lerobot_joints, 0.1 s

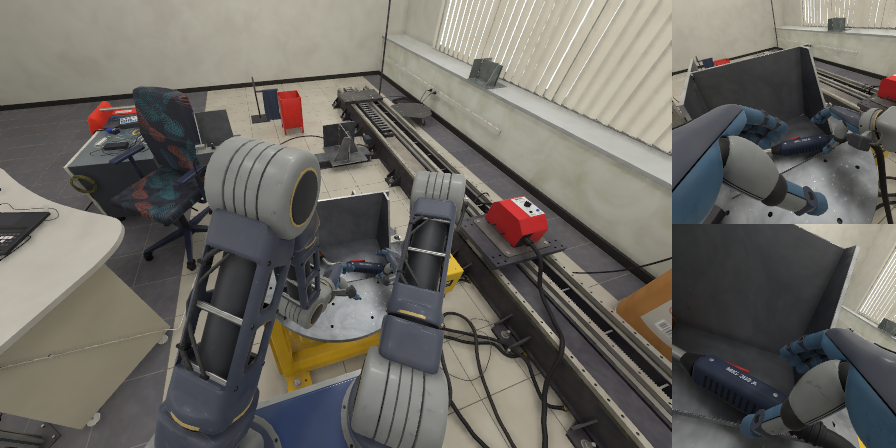R joints 35 67 -9 120 -46 -73 36, 634 -327 91, 44 40 -80, 88 -35 31, 71, tips 13 -2 105, 17 81 106, 4 81 106, -10 81 103. L joints -39 36 -1 146 -9 -59 53, 508 -179 238, -4 -67 -74, -99 13 -7, 72, tips 12 3 104, 18 -82 105, 4 -82 106, -11 -82 102. Torso joints 573. Camera 140 -23 866, 67 -20 -71, -28 -96 0
{"right_j1.pos": 34.8, "right_j2.pos": 66.8, "right_j3.pos": -9.0, "right_j4.pos": 119.5, "right_j5.pos": -46.2, "right_j6.pos": -73.2, "right_j7.pos": 35.9, "right_grip.pos": 88, "right_thumb_x.pos": 12.6, "right_thumb_y.pos": -2.1, "right_thumb_z.pos": 104.6, "right_index_x.pos": 17.5, "right_index_y.pos": 81.1, "right_index_z.pos": 105.7, "right_middle_x.pos": 3.5, "right_middle_y.pos": 81.1, "right_middle_z.pos": 105.6, "right_ring_x.pos": -10.2, "right_ring_y.pos": 81.4, "right_ring_z.pos": 102.7, "left_j1.pos": -38.9, "left_j2.pos": 36.1, "left_j3.pos": -0.8, "left_j4.pos": 146.0, "left_j5.pos": -9.4, "left_j6.pos": -58.6, "left_j7.pos": 53.1, "left_grip.pos": 90, "left_thumb_x.pos": 12.2, "left_thumb_y.pos": 3.2, "left_thumb_z.pos": 104.5, "left_index_x.pos": 17.8, "left_index_y.pos": -81.8, "left_index_z.pos": 105.3, "left_middle_x.pos": 3.5, "left_middle_y.pos": -81.6, "left_middle_z.pos": 105.5, "left_ring_x.pos": -10.7, "left_ring_y.pos": -82.0, "left_ring_z.pos": 102.1, "t1.pos": 573.4}

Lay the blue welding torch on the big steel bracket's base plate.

{"right_j1.pos": 38.0, "right_j2.pos": 61.7, "right_j3.pos": -12.4, "right_j4.pos": 123.9, "right_j5.pos": -55.1, "right_j6.pos": -74.9, "right_j7.pos": 36.8, "right_grip.pos": 100, "right_thumb_x.pos": 12.6, "right_thumb_y.pos": -8.9, "right_thumb_z.pos": 104.4, "right_index_x.pos": 17.5, "right_index_y.pos": 87.1, "right_index_z.pos": 104.7, "right_middle_x.pos": 3.8, "right_middle_y.pos": 87.9, "right_middle_z.pos": 105.3, "right_ring_x.pos": -10.2, "right_ring_y.pos": 87.8, "right_ring_z.pos": 102.4, "left_j1.pos": -38.8, "left_j2.pos": 36.1, "left_j3.pos": -0.8, "left_j4.pos": 146.0, "left_j5.pos": -9.4, "left_j6.pos": -58.7, "left_j7.pos": 53.1, "left_grip.pos": 90, "left_thumb_x.pos": 12.2, "left_thumb_y.pos": 3.2, "left_thumb_z.pos": 104.5, "left_index_x.pos": 17.7, "left_index_y.pos": -82.2, "left_index_z.pos": 105.4, "left_middle_x.pos": 3.6, "left_middle_y.pos": -81.7, "left_middle_z.pos": 105.5, "left_ring_x.pos": -10.6, "left_ring_y.pos": -82.2, "left_ring_z.pos": 102.0, "t1.pos": 573.3}
